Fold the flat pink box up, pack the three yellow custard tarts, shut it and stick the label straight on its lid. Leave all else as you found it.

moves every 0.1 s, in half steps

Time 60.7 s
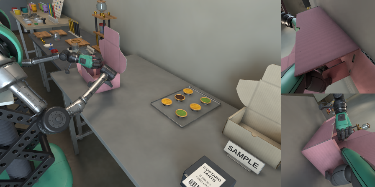C532 R460639490526590536446483583017t511543622i520573624m504576624r487575621l472579609e426614382 L439630539569533565431500573000t513459623i521446625m504447626r488457619l472451610e308624518

R495502508499502494500t502485501i500510501m500508501r500508500l501505500
R495494508t504474501i500512501r500506500l500505500
R497490507t504476502i500507501m500503501r500502501l500502500
R500486504t502488501i501502500m500499500r500498501l500499500
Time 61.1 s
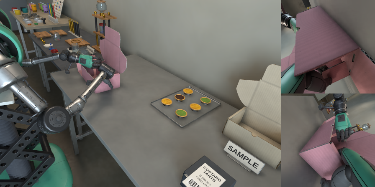C532 R460637491528590535447484583050t515519624i521585625m504583625r487581622l473583609e426614382 L439630539569533565431501573000t513458623i521446625m504446626r488457619l472451610e308624518

R501488502i501499500m500498500r500496500l500497500
R501492502r500496500l500496500
Ri500499500r500497500l500496500
Ri500498500r500497500
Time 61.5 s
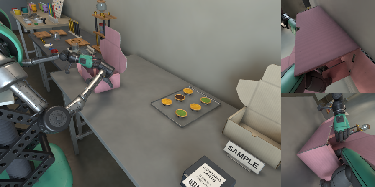C532 R459635491528589535447484583050t515518624i521584625m504582625r487578622l473579609e426614382 L439630539569533565431501573000t513458623i521446625m504446626r488457619l472451610e308624518

hold
hold
Rr500497500
Rm500499500
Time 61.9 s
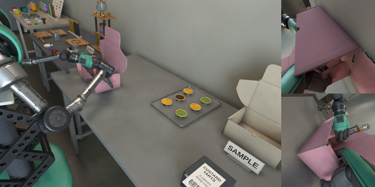C532 R459635491528589535447484583049t515518624i521583625m504582625r487577622l473578609e426614382 L439630539569533565431501573000t513458623i521446625m504446626r488457619l472451610e308624518

R503504501m500498500
Rm500496500r501497499
Rm500496500
Ri500499500
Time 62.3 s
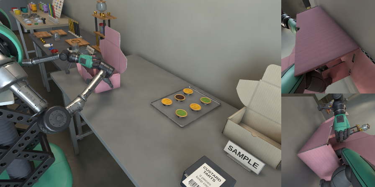C532 R459636491528589535447484583048t515518624i521583625m504579625r488575621l473578609e426614382 L439630539569533565431501573000t513458623i521446625m504446626r488457619l472451610e308624518

Ri500497500
Ri500496500m500498500
Ri500496500r500499500
Rt500504500i500496500m500499500r499500500l500496500
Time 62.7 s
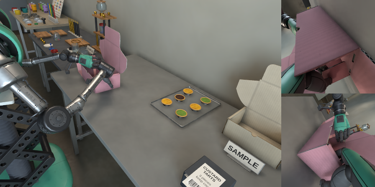C532 R459636491528589535447484583045t515518624i521579625m504577625r488575621l473578609e426614382 L439630539569533565431501573000t513458623i521446625m504446626r488457619l472451610e308624518

Ri500495500m500501500
Rt500504500i499500500r500501500l500496500
Rt500503500i500501500l500496500
Rt500503500l500495500
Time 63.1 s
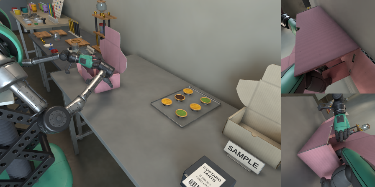C532 R459636490528589535447484583041t515523624i521579625m504578625r488576621l473572609e426614382 L439630539569533565431501573000t513458623i521446625m504446626r488457619l472451610e308624518

Rt500503500l500495500
Rt500503500l500495500
Rt500503500l500501500
Rt500503500l500501500
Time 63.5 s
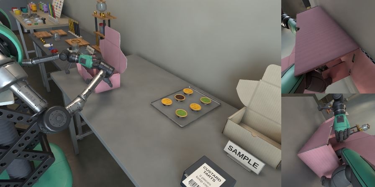C532 R459636491528589535447484583038t515526624i521579625m504578625r488576621l472570609e426614382 L439630539569533565431501573000t513458623i521446625m504446626r488457619l472451610e308624518

Rt500503500
Rt500503500
Rt499503500
hold
Rt500503500
hold
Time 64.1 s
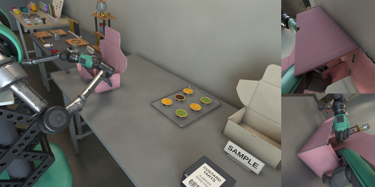C532 R459636490528589535447484583033t515531624i521579625m504578625r488576621l472571609e426614382 L439630539569533565431501573000t513458623i521446625m504446626r488457619l472451610e308624518

Rt500502500
Rt500502500
Rt500502500
Rt500502500
Rt500502500
Rt500502500
Rt500502500
Rt500502500
Rt500502500
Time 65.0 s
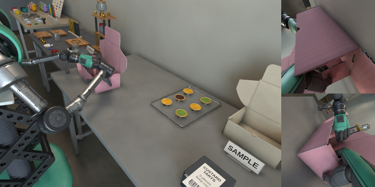C532 R459636490528589535447484583028t515536624i521579625m504578625r488576621l472571609e426614382 L439630539569533565431501573000t513458623i521446625m504446626r488457619l472451610e308624518

Rt500501499i500498500m500499500l500504500
R504504502t500507497i500495499m500497499r500499500
Rt501513495i499491499m500495499
Rt501514495r500498500
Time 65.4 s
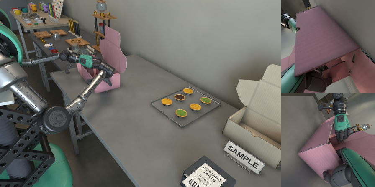C532 R460636490528589535447485583020t515540623i521574625m504575625r488575621l472575609e426614382 L439630539569533565431501573000t513458623i521446625m504446626r488457619l472451610e308624518

hold
Rt501511496i500496500m500498500r500498500
Rt501511496i500496500m500498500
Rr500498500
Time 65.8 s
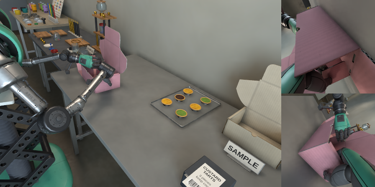C532 R460636490529589535447485583015t515542622i521571625m504572625r488573621l472575609e426614382 L439630539569533565431501573000t513458623i521446625m504446626r488457619l472451610e308624518

Rt501512496i500496499m500498500
Rr500498500
Rt501512496m500498500
Rt501512495
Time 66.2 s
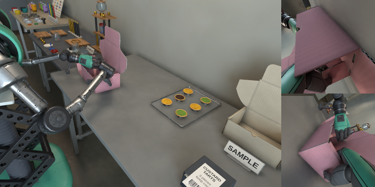C532 R460636490529589535447485583012t516543623i521569624m504570625r488571621l472575609e426614382 L439630539569533565431501573000t513458623i521446625m504446626r488457619l472451610e308624518

R497500507t501513495r500499500
Ri500497499
Rr500499500
Ri500498500r500498500
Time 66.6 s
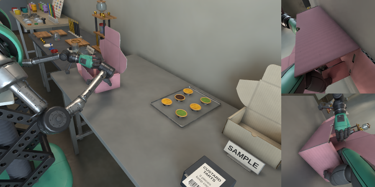C532 R460636490529589535447485583011t515543623i521568624m504570625r488570621l472575609e426614382 L439630539569533565431501573000t513458623i521446625m504446626r488457619l472451610e308624518

hold
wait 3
R499500506t501514494i500498499m500499499r500498500
Rt501515494
R499500503i500497499m500498499
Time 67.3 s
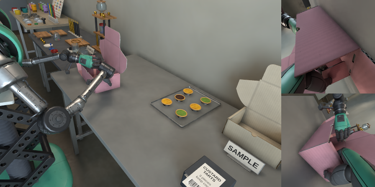C532 R460636490529589535447485583010t515543623i521568624m504569624r488569622l472575609e426614382 L439630539569533565431501573000t513458623i521446625m504446626r488457619l472451610e308624518

R501500502r500497499
R503500501m500499500
R503500501
R502498499t501511495m500499500
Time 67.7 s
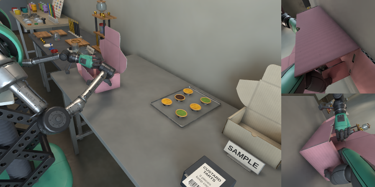C532 R461636489528589535447485583007t515546622i521567624m504569624r488569621l472575609e426614381 L439630539569533565431501573000t513458623i521446625m504446626r488457619l472451610e308624518

Rt501510496m500498500
Ri500497500
R503500501
Rm500497499
Rt501510496i500496499
Rr500496499
hold
Rm500496499
R501498502
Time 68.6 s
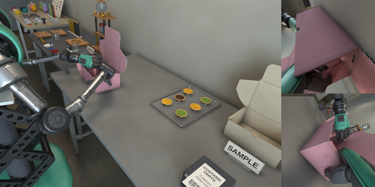C532 R461636489528589535447485583005t515547622i521567624m504568624r487569622l472575609e426613381 L439630539569533565431501573000t513458623i521446625m504446626r488457619l472451610e308624518

hold
hold
hold
R501502502498500501500
R501506502497500499500
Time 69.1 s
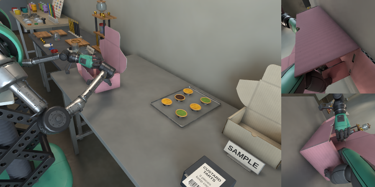C532 R461636489528590534446485583005t515547622i521567624m504568624r487569621l472575609e426613381 L439630539569533565431501573000t513458623i521446625m504446626r488457619l472451610e308624518

R500514504495500496500t502509496
R500522504495502496500r500496499
R499534506493502497500
R499542506493500500500t502509497
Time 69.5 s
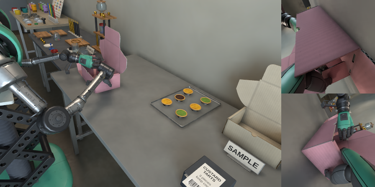C532 R461639489531589532447489584005t514546622i521566624m504567624r487568621l472575609e426613381 L439630539569533565431501573000t513458623i521446625m504446626r488457619l472451610e308624518

R499540506493500500500
R499540503t503514494i500496499m500499500r500498500
R499540503
hold
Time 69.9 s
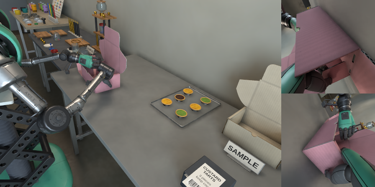C532 R460639489531590531447490584005t513546622i521565624m504567624r487568621l472575609e426613382 L439630539569533565431501573000t513458623i521446625m504446626r488457619l472451610e308624518

hold
R500534504t502507498i500498500r500499500 L504520502t503487495i500508497m500505498r500499501
R500530504t501500500i500499500m500499500r500499500 L504518502t500499500i500501500m500501500r500500501
R500522504t500499500i500501500m500501500r500501500l500501500 L504514502t500501500i500499500m500499500r500499500l500499500
R500512504t501499500i500502500m500502500r500502500l500502500 L502510503t500501500i500498500m500498500r500497500l500498500
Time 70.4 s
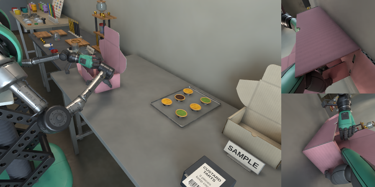C532 R460639489530590530447490584007t512544623i521566624m504567624r487568622l472575609e427614383 L439630539569533565431500573000t513460624i521445626m503446626r489458619l472451610e308624518

R500504504t501499499i500503500m500503500r500503500l500503500 L502506503t500501499i500498499m500498499r500496500l500497500
R500498504496500498500t501498499i500503500m500504500r500504500l500504500 L501498502t500502500i500497500m500497500r499496501l500496500
R499496506492498502500t501485501i500510501m500509501r500508500l500508500 L500484500t501510500i500492499m500491499r498485502l500490500
R498494508489498509500t502470501i500516501m500514501r500513500l500510500 L496462498t502518501i500487500m500487500r499471504l500481500e504502495
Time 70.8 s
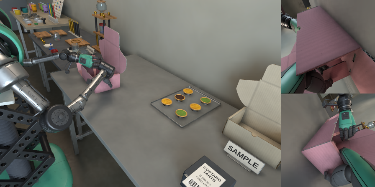C532 R460639490529592528446492584018t513539623i521571624m504573624r487574622l473580610e428613384 L439629539568534564431500573008t513464624i521441625m504441626r488451619l472445609e308624518

R496494509485498514500t502474501 L491438496494498499500t503524500i500484500m500485500r499474502l500482500
R495496508483498515500t501486500i500506500m500505500r501504500l500502500 L481428495485496498500t501516500i500486500m500486500r501480501l500485500
R495498508482498513500t500497500m500499500r501499500l500500499 L467436504466492495500t500507500l500488500
R495500508481500514500i500498500m500497500r500496500 L455456511449488494500i500496500
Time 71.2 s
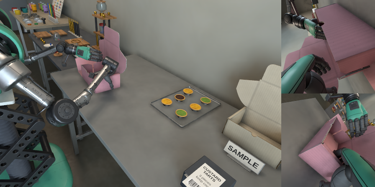C532 R459638491520596518446496584053t515515624i521583625m504583625r488582622l473587609e431611390 L435616539567540562430509570047t515485624i521423625m503423625r488422621l472424610e308624518

R496502509479500511500i500496500m500496500l500499500 L450472519436484492500r500499500e477506474
R496504509475500508500i500496500m500497500l500497500 L447478521432484492500e477508467
R498506508473502505500i500497500r500499500l500495500 L446482524429484492500
R498508508473502505500l500496500 L446484524429484492500
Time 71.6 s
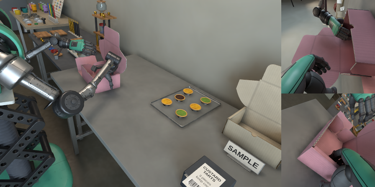C532 R459639492514599501446507584049t515515624i521579625m504579625r487579622l473584609e435607399 L425612542565561545425542550048t515485624i521422625m503422625r488421621l472420610e303625512

R499510506474502504500l500497500 L451488530431480495500
R499510506476500503500 L456492536436474499500
R500514504482500502500 L466502551444466511500
R499518503489500502500 L475514567450460521500
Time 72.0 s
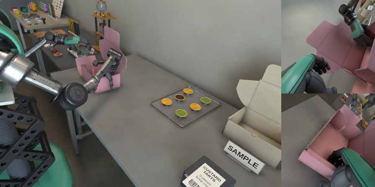C532 R458641493512598485446519582049t515515624i521579625m504579625r487579622l473581609e437604406 L415611549559577524419557513048t515485624i521422625m503422625r488421621l472420610e303627507

R498520501 L483522579452456529500
R500524500t500501501 L486526584453454531500e567500532
L482530589456452524500e558498525
Ri500501501 L476534587462452514500e541500513
